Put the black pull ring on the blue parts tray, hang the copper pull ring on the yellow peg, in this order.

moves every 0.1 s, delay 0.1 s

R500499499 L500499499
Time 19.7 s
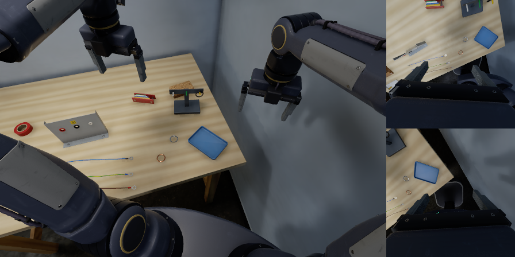C555 R547614336500600500596500472110e568540262 L450594354500600500596500472110e430539278

hold
Re492498499
Re487497497
Re486497497
Re487498498
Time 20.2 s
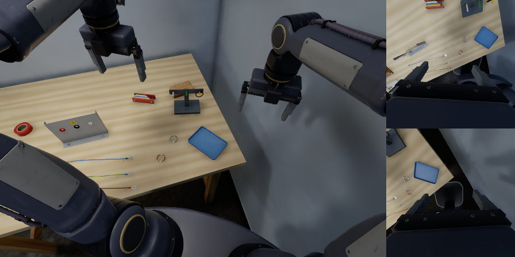C555 R547614336500600500596500472110e565539262 L450594354500600500596500472110e430539278

R499502501502500500460
R495505505504499500460
R489508511508498499460
R483513518512497498468e489499501
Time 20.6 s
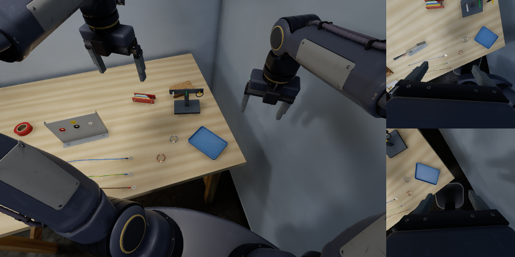C555 R546615337500600503596501472081e561538261 L450594354500600500596500472110e430539279

R480516522515496498500
R477518525517496498500
R477518525518496498500
R476519526519496498500
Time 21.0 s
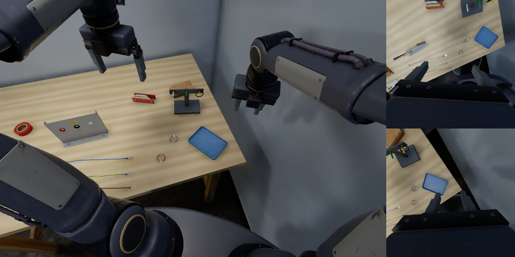C555 R536623348503597526598503478049e555538263 L450594354500600500596500472110e430539279

R477519526518496498500
R477519527518496498500
R477518526518496498500
R476519526518495498500
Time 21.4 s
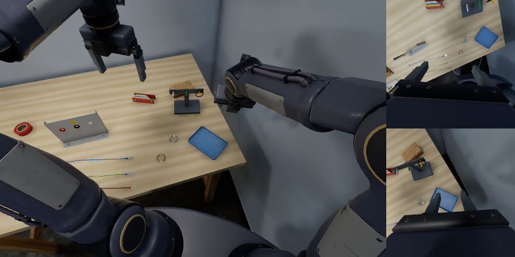C555 R526632360504587550599504485049e543541267 L450594354500600500596500472110e430539278

R475519526519495498500
R476520526519496499500
R477519526518496499500
R478519526518496498500
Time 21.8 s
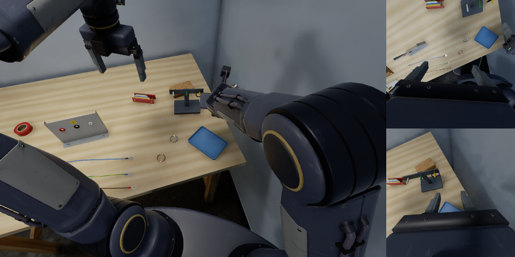C555 R516640372502570571600505493049e517550271 L450594354500600500596500472110e430539278

R480517526518496498500
R482517526518496498500
R486516524517496498500
R492514521516496498500
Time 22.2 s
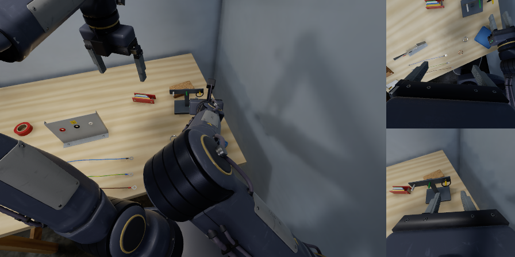C555 R508648382500553585600503499049e493569271 L450594354500600500596500472110e430539279

R497511516513497499500
R500508511509498499500
R501503506
R501501502502500500500
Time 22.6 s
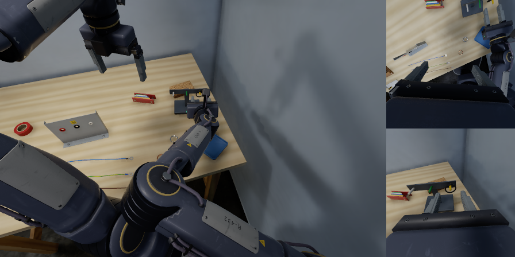C555 R506653390496537593600500504049e480594272 L451594354500600500596500472110e430539278

hold
hold
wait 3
R501499498
hold
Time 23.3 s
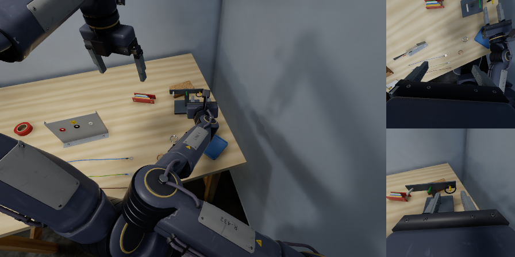C555 R506653390496536593600500504049e480595272 L450594354500600500596500472110e430539278

R501499498
hold
hold
R500500504
R500502509
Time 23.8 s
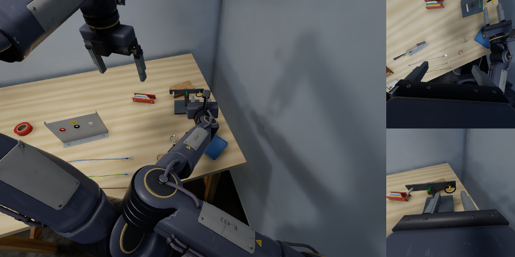C555 R506653390496536593600500504049e480595272 L450594354500600500596500472110e430539278

R500504512
R500504512
R500503510
R500502507 L501499498
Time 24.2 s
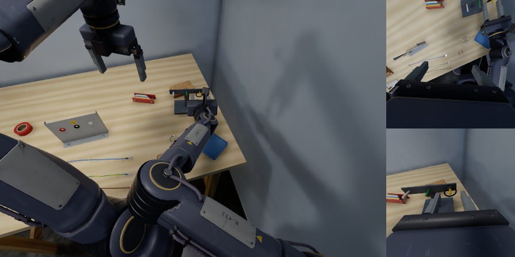C555 R506655395496536593600500504049e482597276 L450594354500600500596500472110e430539278

hold
R501499500
R500499499500499500460
R500499499500499500460
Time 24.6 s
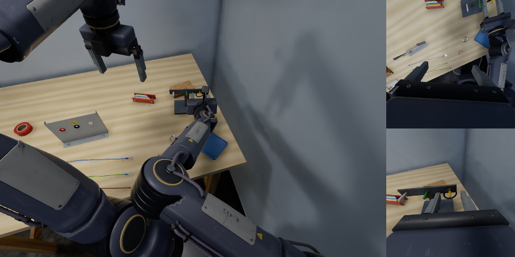C555 R506656397497536593600500504049e482598278 L451594354500600500596500472110e430539278

R501499499500500500460
hold
hold
R500498499501500500463
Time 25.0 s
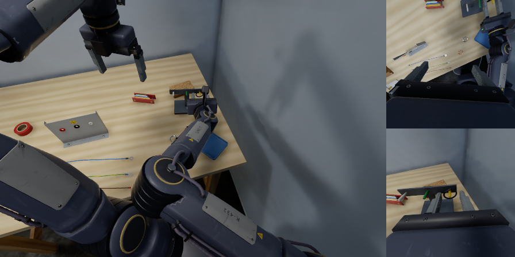C555 R506656397496536593600500504036e483597278 L451594354500600500596500472110e430539278

hold
R501499498500500500500
hold
hold
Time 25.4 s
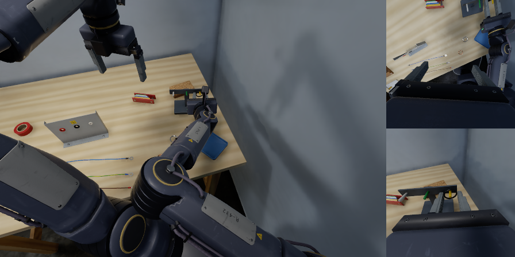C555 R505655397496536593600500504033e482598278 L451594354500600500596500472110e430539278

hold
hold
R500499499
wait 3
R501495495499500500500
R501491489497500500500
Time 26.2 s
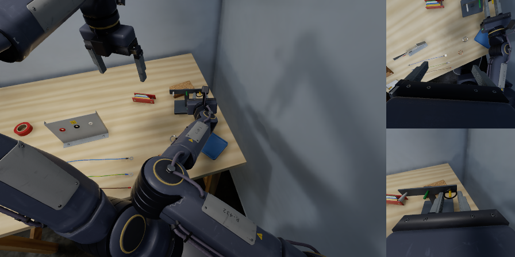C555 R505655397496536593600500504033e482598278 L451594354500600500596500472110e430539278

R502490483491500500500
R502493478486500499500
R503496475482500499500
R504501473481500499500
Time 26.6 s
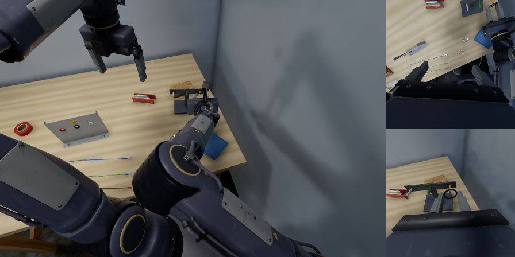C555 R506653388497552585600500504033e493575277 L451594354500600500596500472110e430539278

R505505473480500499500
R506508472480500499500
R506508473480500500500
R506509473481500500500
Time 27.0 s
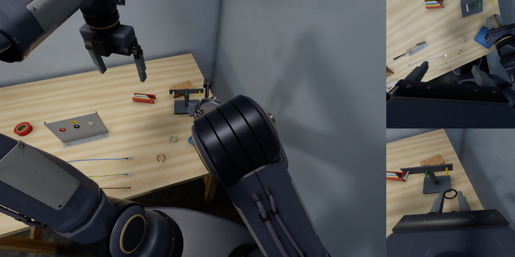C555 R508655378498572569600499504033e511560280 L450594354500600500596500472110e430539278

R507509473481500499500
R506510472480500499500
R506510472480500500500
R506510472480500500500
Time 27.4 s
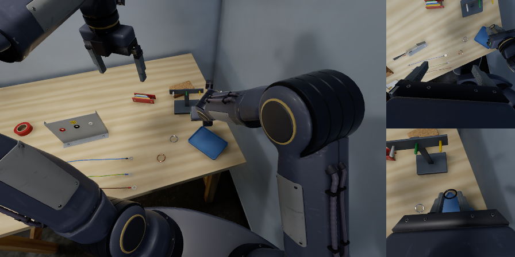C555 R510659367499588547600499504033e534554287 L450594354500600500596500472110e430539278

R506511473480500499500
R506512473480500499500
R505514477481500500500
R504516482481500500500
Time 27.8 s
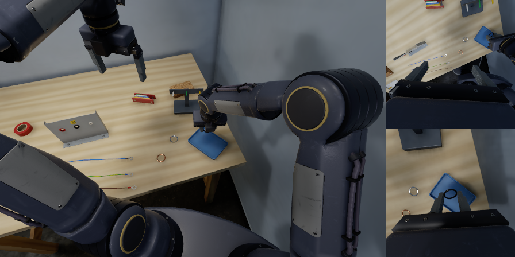C555 R512664356499598520600500504033e545556292 L450594354500600500596500472110e430539278

R503519488482500499500
R501519494484500499500
R501515498488500500500
R501510499492500500500
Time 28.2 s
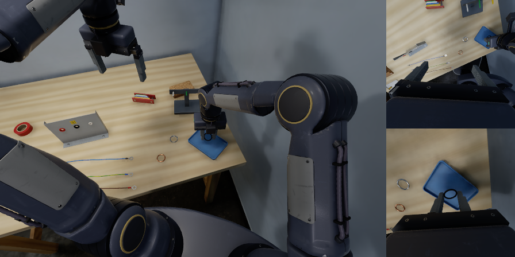C555 R513672352500600495600500504033e547565301 L450594354500600500596500472110e430539278

R501505499
R500501499499500500500
hold
hold
